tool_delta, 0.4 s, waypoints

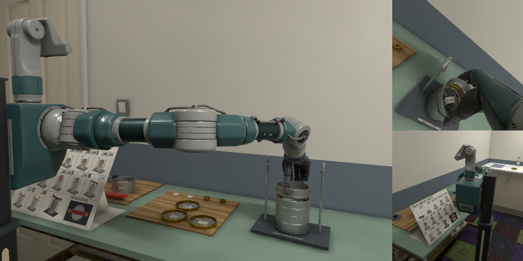R 313 261 869, 1 100 2, 47 -2 88, 96, tips 14 -11 123, 21 105 125, 4 104 125, -13 101 122, -28 100 105. Base. Camera 416, 0 10 100, 100 -2 0

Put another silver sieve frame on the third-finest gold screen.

R499500511500500500489t500535504i499482504m501488501r501493501l500501500 B500500500
